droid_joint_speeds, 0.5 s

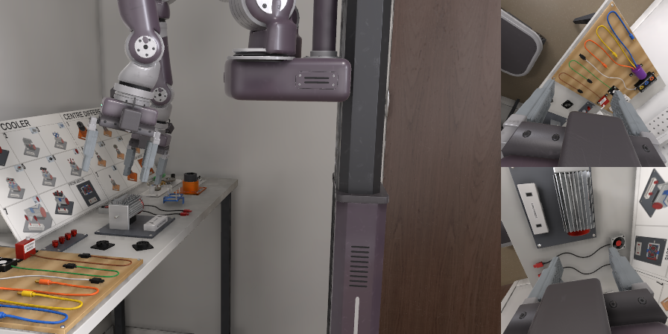R joints -11 55 27 103 -1 -19 -79, 409 -121 877, 24 5 -97, 97 -1 24, 77. L joints 24 23 43 122 -1 -22 94, 311 301 979, 23 10 -97, 86 45 25, 94. Torso joints 864. Base. Camera -41 1166 1159, 12 -97 -19, -99 -12 1

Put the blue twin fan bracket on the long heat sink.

[0.65, 0.04, 0.01, -0.02, -0.07, 0.17, -0.64, 0.18, 0.00, 0.00, 0.00, 0.00, 0.00, 0.00, 0.00, 0.00, 0.000, 0.000, 0.000, 0.000]
